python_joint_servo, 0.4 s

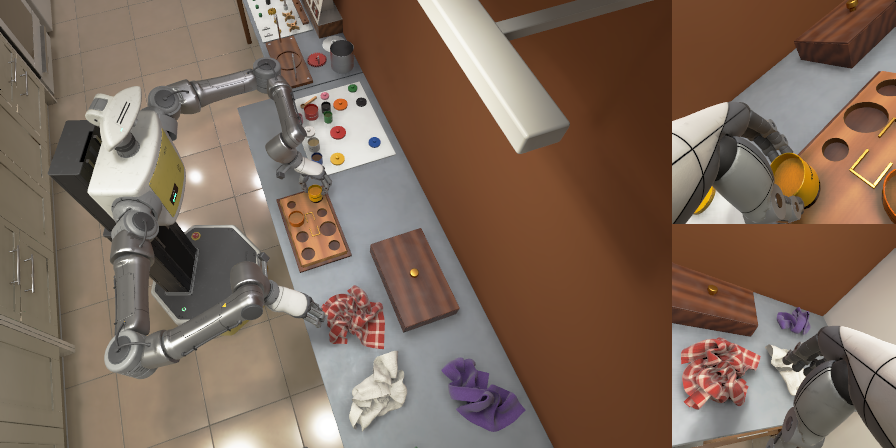R joints 46 93 -25 101 -102 78 -141, 577 -458 1116, 0 0 -100, 97 -26 0, 104, tips 9 -10 133, 25 112 135, 7 113 135, -11 113 131. L joints 67 47 -60 111 -132 80 -102, 592 55 922, -1 -14 -99, -100 1 0, 44, tips 13 -20 134, 25 -80 135, 7 -80 135, -11 -47 60. Torso joints 691. Base. Camera 723 -833 2366, -3 46 -89, 100 1 -3
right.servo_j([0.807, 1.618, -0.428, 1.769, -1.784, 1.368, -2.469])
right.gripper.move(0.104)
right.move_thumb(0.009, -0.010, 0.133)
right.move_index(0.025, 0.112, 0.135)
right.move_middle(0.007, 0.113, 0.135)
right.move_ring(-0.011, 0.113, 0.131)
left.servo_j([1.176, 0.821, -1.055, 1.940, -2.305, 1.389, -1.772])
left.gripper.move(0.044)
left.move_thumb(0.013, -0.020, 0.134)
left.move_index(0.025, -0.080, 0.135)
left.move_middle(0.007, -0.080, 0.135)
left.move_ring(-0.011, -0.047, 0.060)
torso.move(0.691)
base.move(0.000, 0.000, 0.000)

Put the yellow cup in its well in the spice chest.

left.servo_j([1.159, 0.826, -1.058, 1.932, -2.308, 1.363, -1.779])
left.gripper.move(0.029)
left.move_thumb(0.014, -0.037, 0.131)
left.move_index(0.024, -0.072, 0.134)
left.move_middle(0.007, -0.072, 0.133)
